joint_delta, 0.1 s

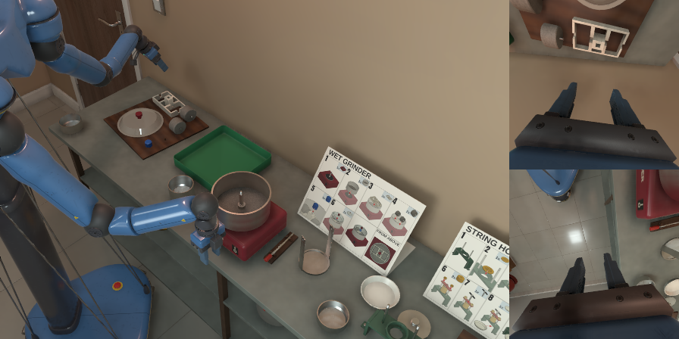R joints 6 24 88 0 -111 41, 567 -268 1038, 0 0 -100, 73 68 0, 36. L joints 74 37 60 17 -73 -38, 323 826 1031, 38 29 -88, -60 80 0, 62. Torso joints 832. Base. Camera 656 -1190 2278, 4 72 -69, 100 -5 0

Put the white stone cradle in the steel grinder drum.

R501500499500501499500 L505511433517562476500 B500500500
